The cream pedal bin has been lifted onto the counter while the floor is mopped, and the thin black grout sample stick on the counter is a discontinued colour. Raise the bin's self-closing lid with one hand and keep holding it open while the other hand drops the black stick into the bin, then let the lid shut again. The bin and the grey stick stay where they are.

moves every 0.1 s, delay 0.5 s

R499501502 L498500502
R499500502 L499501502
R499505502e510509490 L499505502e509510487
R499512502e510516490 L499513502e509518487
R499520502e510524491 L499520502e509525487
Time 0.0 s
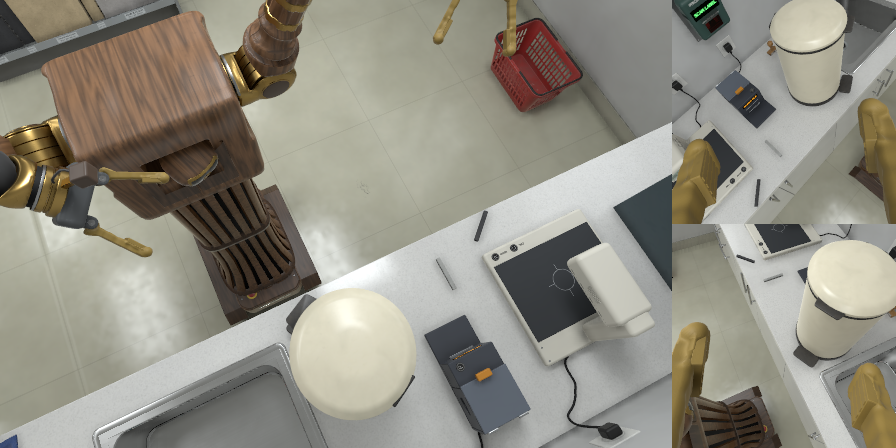C573 R434666306575566498483516403100e318646305 L559653373484560422402498519100e492622404

R500526502e510528490 L499527502e509529487
R500530503e509530490 L499531502e509530487
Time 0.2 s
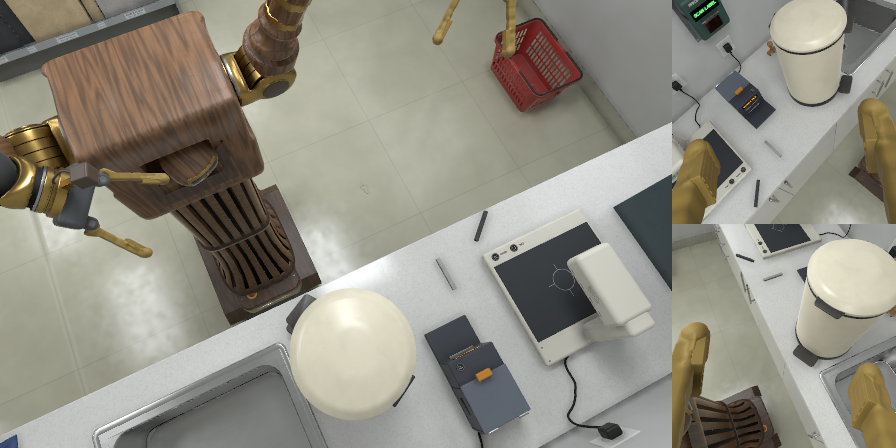C573 R434666306575566498483516403100e317646305 L559653373484560422402498519100e492622404

R499529503e509530490 L499530502e509530487
R499527502e509529490 L499528502e509530487
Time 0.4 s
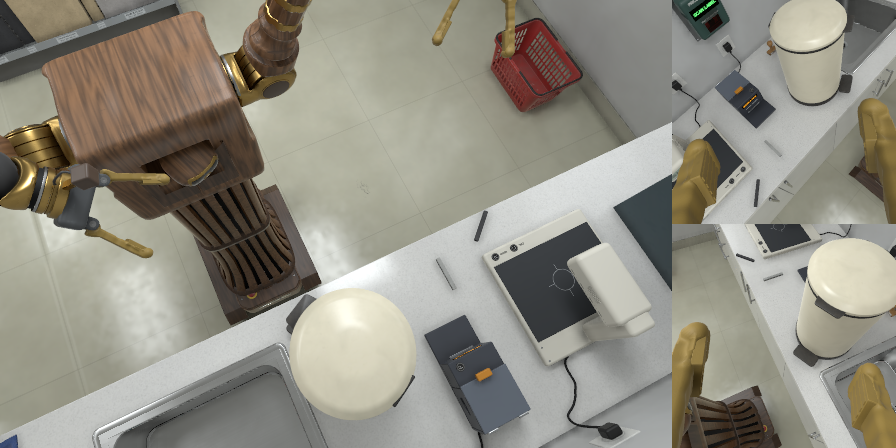C573 R434667306575566498484516403100e317647305 L559654374484560422402498519100e492622404

R499525502e509529490 L499526502e509530487
R499525502e510529490 L499526502e509530488
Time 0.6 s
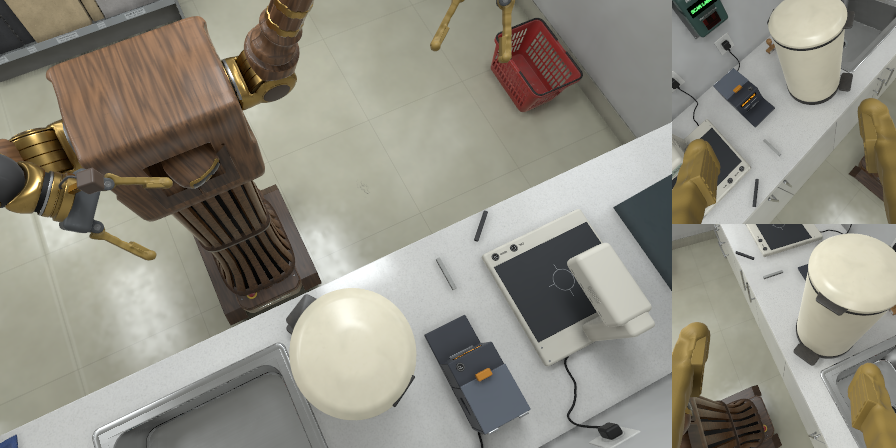C573 R434671306575566498484516403100e317650305 L559658374484560422402498519100e492625404

R499525502e510529490 L500525502e509530488
R499525503e509528491 L500525502e509530488
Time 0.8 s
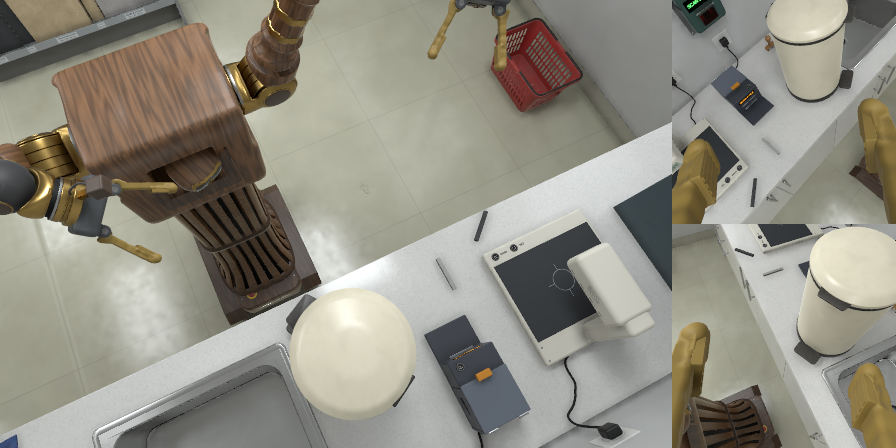C573 R434676306575566498484516403100e317655305 L558663374484560422402498519100e492630404

R499525503e509528491 L499525502e509530488
R499525503e509529491 L499526501e508530487
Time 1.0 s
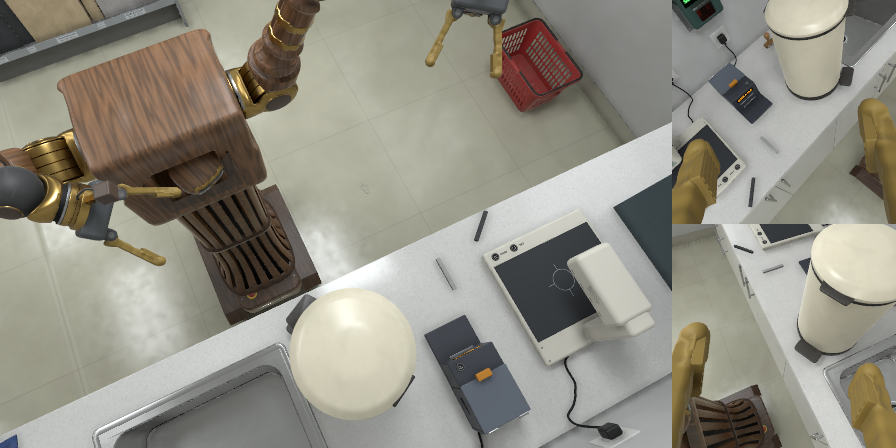C573 R434681306575566498484516403100e317659304 L558668374484560422402498519100e492634404

R499525502e510529491 L499526501e508530488
R499525502e510529491 L499526502e508530488
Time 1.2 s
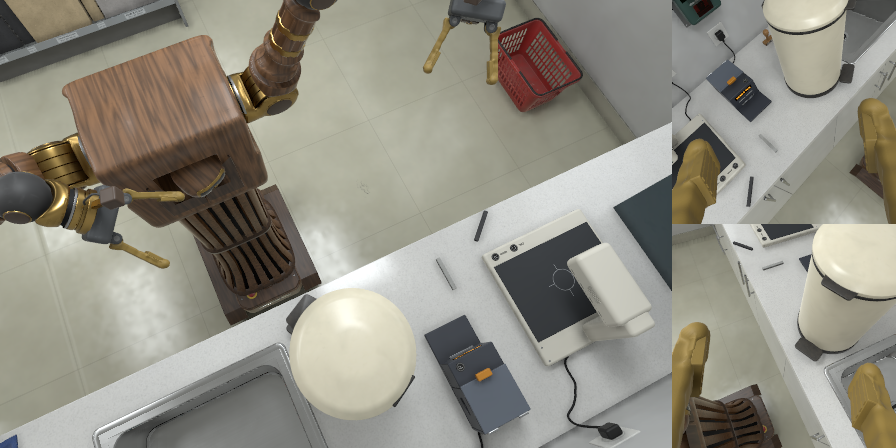C573 R434686306575566498484516403100e317664304 L558673374484560422402498519100e492639404

R499526502e509529491 L499526502e508530488
R499523502e510528491 L499523502e508530488
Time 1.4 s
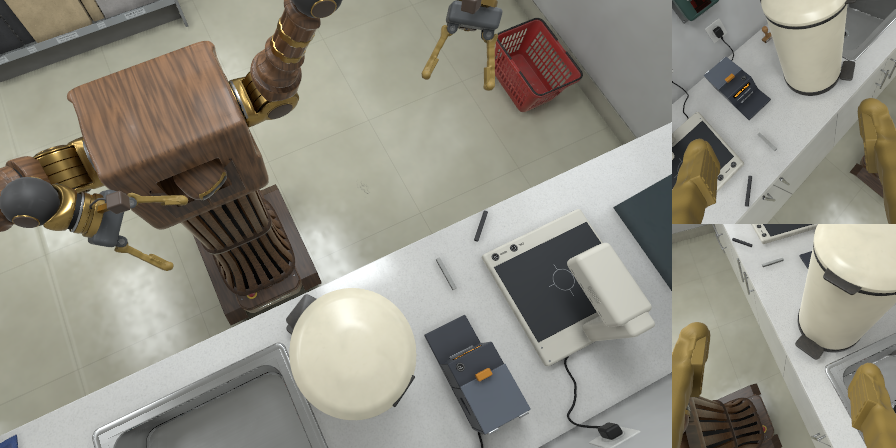C573 R434690306575566498484516403100e317668304 L559677374484560422402498519100e492643404

R499518502e510527492 L499518502e509529488
R500510502e510519492 L499511502e509521488
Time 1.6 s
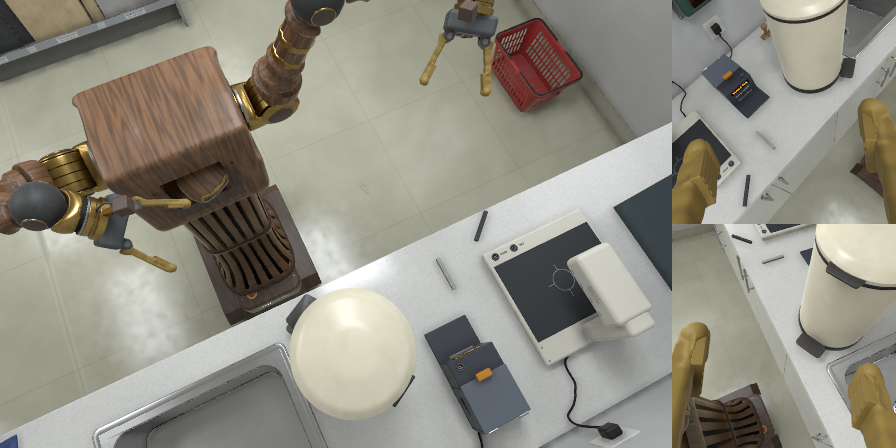C573 R434694306575566498484516403100e317673304 L559681374484560422402498519100e492648404

R500504502
hold
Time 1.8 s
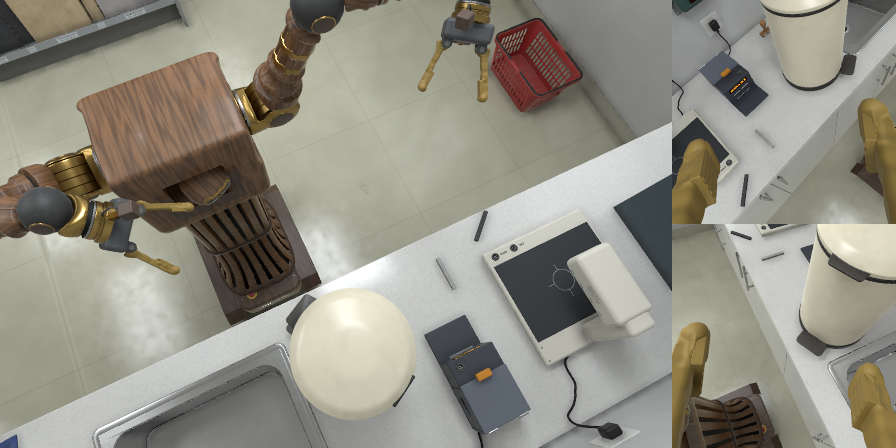C573 R434699306575566498484516403100e317677304 L559686373484560422402498519100e492653404

hold
R499500502500500500460 L500501501500500500460
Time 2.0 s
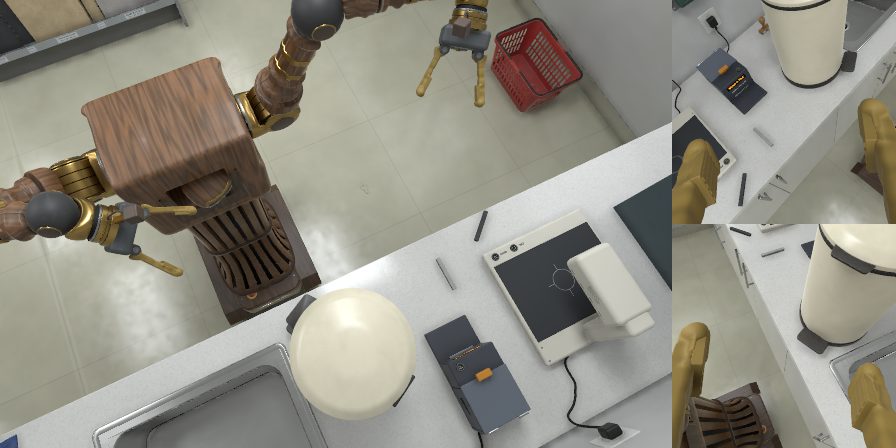C573 R434703306575566498484516403100e317682304 L559690374484560422402498519100e492657404

R501502500503501499460 L504508500501500501460
R504504497507502497460 L510518499503501503460
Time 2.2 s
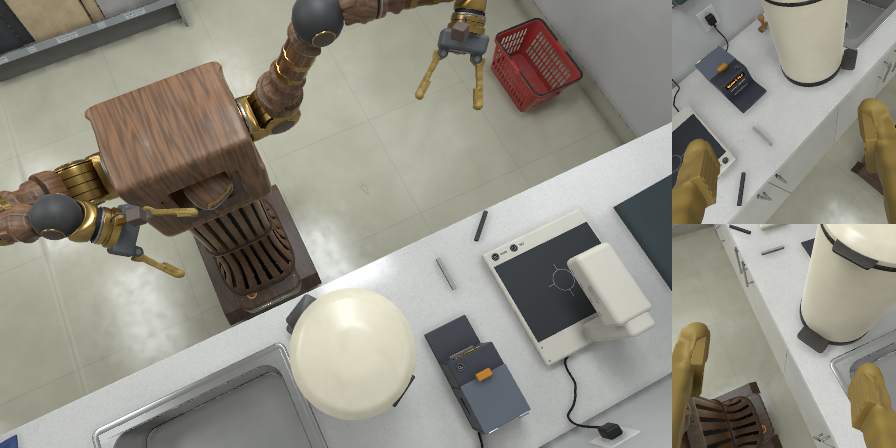C573 R434705306575566498484516403100e318686305 L559692374484560422402498519100e492661404

R508507492512504495463 L517532498505502504460
R510509489516505493500 L523543497506503506477
R511511487518506492500 L527550496506503506500
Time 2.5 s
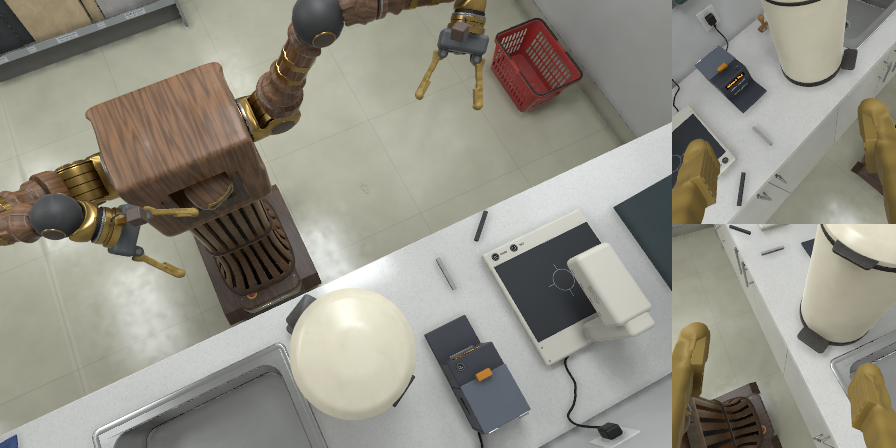C573 R434705306575566498484516403100e318686305 L559692374484560422402498519100e492662404

R510511486520507491500 L529553497506503505500
R509512485520507491500 L529555497506503504500e548533479
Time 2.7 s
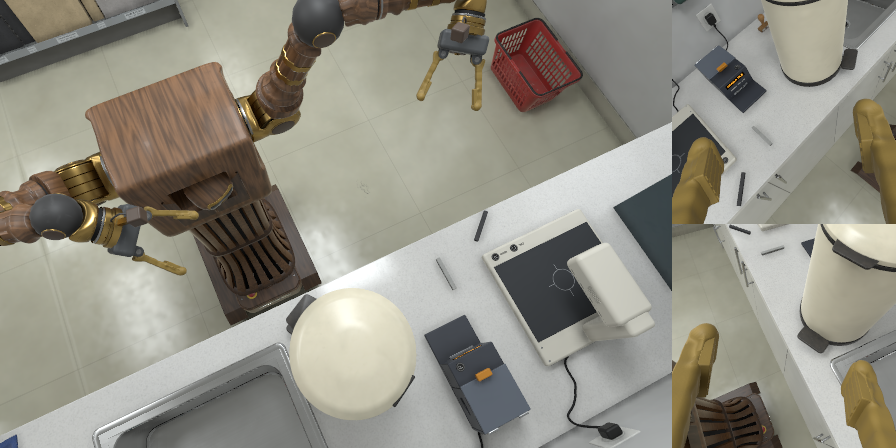C573 R434705306575566498484516403090e318686304 L559693374484560422402498519094e493662403

R508511485520507490500 L529556497505503503500e547536480
R508512485520507491500 L529556497e545539482
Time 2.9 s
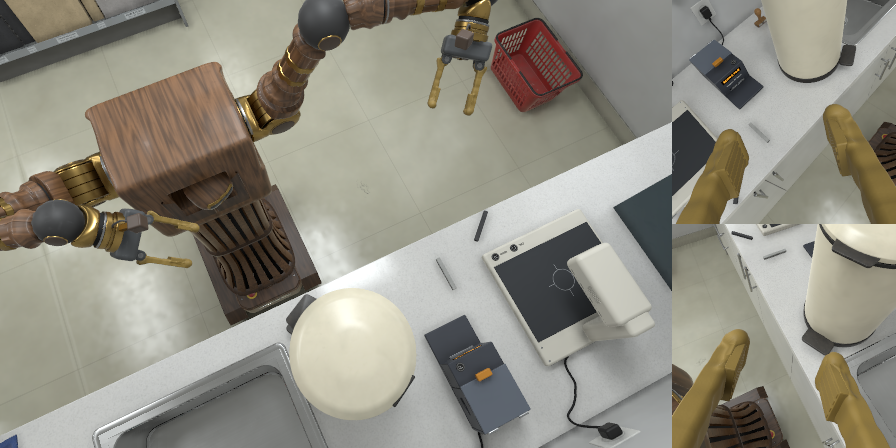C573 R435707304577564501482523404044e318687303 L561698373482562424402495520047e496663403

R508512485520507491500 L529556497502501500500
R508512485520507491500 L529556497
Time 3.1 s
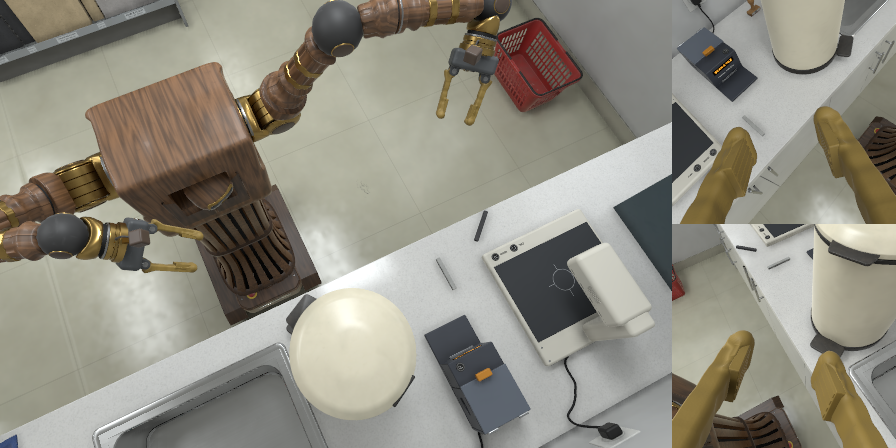C573 R438709302580560505480534408044e317690301 L566706372478564427403491521044e503666402

R509511485521507491500 L529556497500499498500
R510511485521507491500 L529556496499497497500
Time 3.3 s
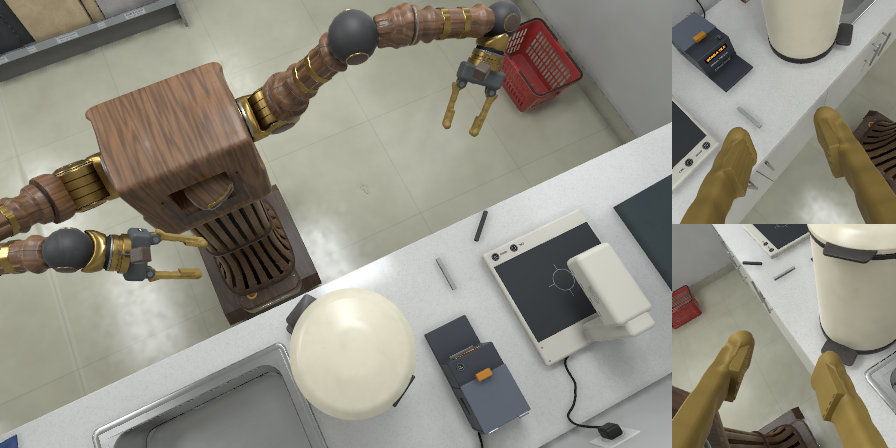C573 R439711299584554508479546414044e317693299 L571715371474566429404487523044e510671400

R511511485520507491500 L529556496498496497500
R512511485520507491500 L529556496497494496500
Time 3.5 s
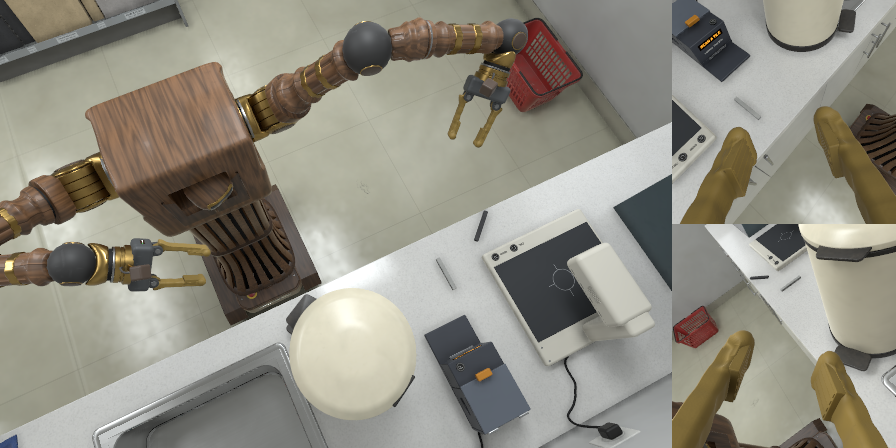C573 R441713296587548511478557421044e316696297 L576725370472567432404485524044e517676398

R513511485520506491500 L528556496496493495500
R516511486520506491500 L528555495495491495500e524546495
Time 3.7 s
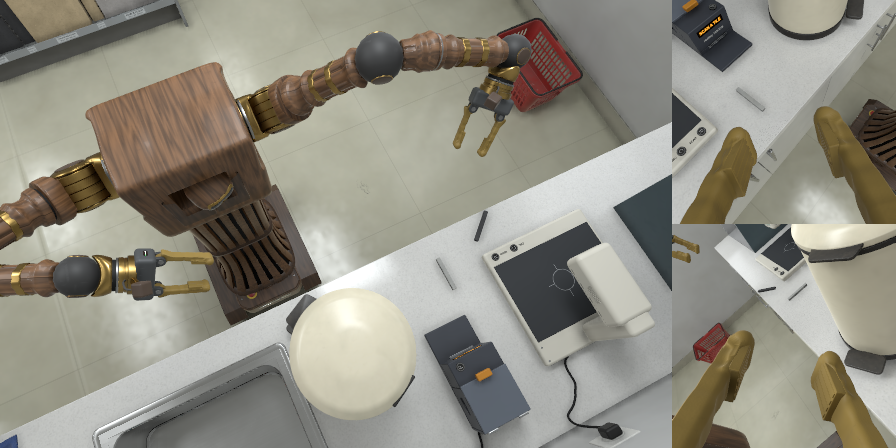C573 R442715293590542513478567429044e316699295 L582735369471568432404485525044e523682398

R518512486520507491500e523539474 L528555495495490495500e522548495
R521512486520507491500 L527556495495489495500e519548495
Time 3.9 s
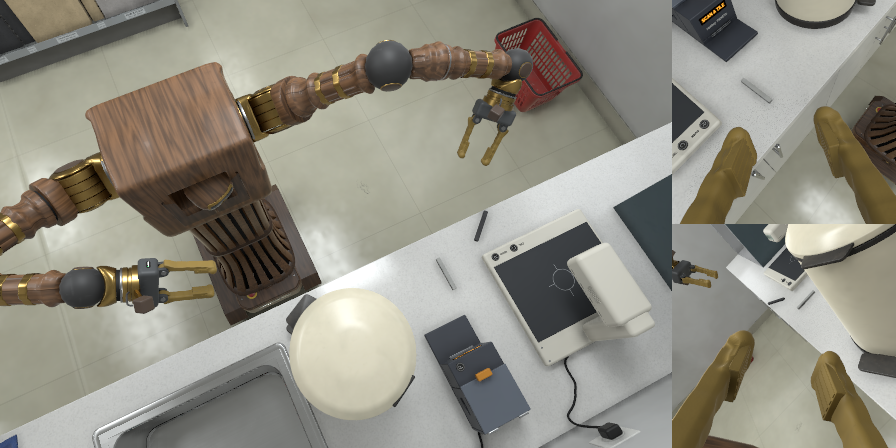C573 R444717290592536514480577439044e316703293 L587745368473568432404486524044e528688398

R523511486520507491500 L527556496495488495500
R525510487519507491500 L525553496496487495500
